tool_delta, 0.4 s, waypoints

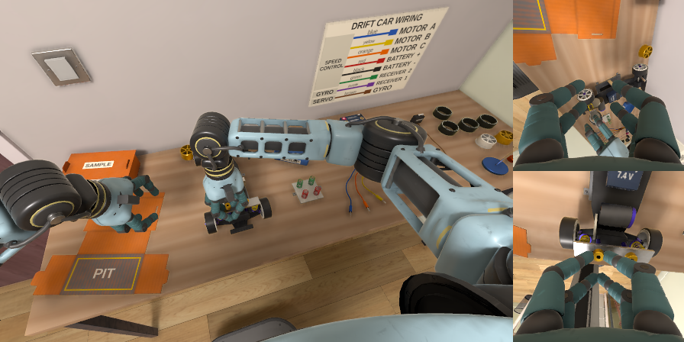R -64 521 275, 7 99 -15, 91 0 42, 10, tips 19 -13 131, 19 13 131, -19 4 131, -19 -7 131. L -240 454 252, 15 89 43, -4 -43 90, 36, tips 19 26 131, 19 -26 131, -19 -26 131, -19 26 131. Base. Head -17 53. Camera 656, 0 80 60, 100 0 0

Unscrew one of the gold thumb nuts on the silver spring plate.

R503511499487500422490t500506498i500489496m500490495r500510496 L500500500500500500499t500500500i500500500m500500500r500500500
